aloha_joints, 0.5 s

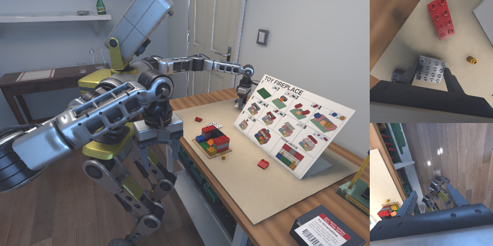R joints 149 81 -122 128 114 -105 98, 290 -320 223, 0 0 -100, -77 -64 0, 73. L joints 84 52 -89 54 -91 85 -18, 536 454 43, 0 0 -100, -34 -94 0, 63. Torso joints 343. Base. Camera 442 -704 588, -19 83 -52, 97 23 1
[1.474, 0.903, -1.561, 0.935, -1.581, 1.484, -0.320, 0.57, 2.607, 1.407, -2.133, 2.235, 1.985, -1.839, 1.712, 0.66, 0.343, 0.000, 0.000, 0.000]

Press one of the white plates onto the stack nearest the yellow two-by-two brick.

[1.557, 1.202, -1.598, 1.695, -1.579, 1.533, 0.021, 0.45, 2.607, 1.406, -2.133, 2.235, 1.985, -1.840, 1.712, 0.66, 0.343, 0.000, 0.000, 0.000]
